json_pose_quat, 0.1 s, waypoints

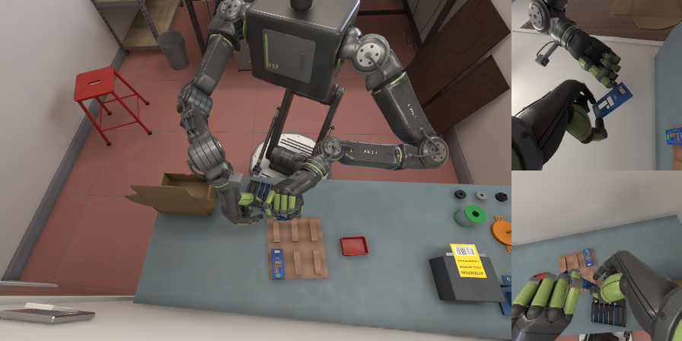R 537 136 201, -42 56 -71, 87 2 -49, 5, tips 15 33 125, 15 61 126, 6 44 74, -9 40 66, -21 39 60. L 539 200 216, 84 26 -47, -51 64 -57, 18, tips 17 -23 107, 17 -69 108, 6 -43 69, -10 -41 61, -22 -40 55. Base. Camera 691 263 813, -37 -28 -88, -48 87 -8
{"right": {"position": [0.537, 0.136, 0.201], "rotation": [0.378, -0.698, -0.607, -0.030], "gripper": 0.005, "thumb": [0.015, 0.033, 0.125], "index": [0.015, 0.061, 0.126], "middle": [0.006, 0.044, 0.074], "ring": [-0.009, 0.040, 0.066], "little": [-0.021, 0.039, 0.060]}, "left": {"position": [0.539, 0.200, 0.216], "rotation": [0.505, -0.409, 0.753, -0.103], "gripper": 0.018, "thumb": [0.017, -0.023, 0.107], "index": [0.017, -0.069, 0.108], "middle": [0.006, -0.043, 0.069], "ring": [-0.010, -0.041, 0.061], "little": [-0.022, -0.040, 0.055]}, "base": [0.000, 0.000, 0.000]}

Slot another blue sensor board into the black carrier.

{"right": {"position": [0.531, 0.144, 0.193], "rotation": [0.378, -0.697, -0.608, -0.029], "thumb": [0.015, 0.032, 0.124], "middle": [0.006, 0.043, 0.073], "little": [-0.021, 0.039, 0.059]}, "left": {"position": [0.540, 0.199, 0.215], "rotation": [0.505, -0.409, 0.753, -0.102], "gripper": 0.014, "thumb": [0.017, -0.025, 0.105], "index": [0.017, -0.065, 0.106], "middle": [0.006, -0.043, 0.070], "little": [-0.021, -0.040, 0.055]}, "base": [0.001, 0.000, 0.000]}
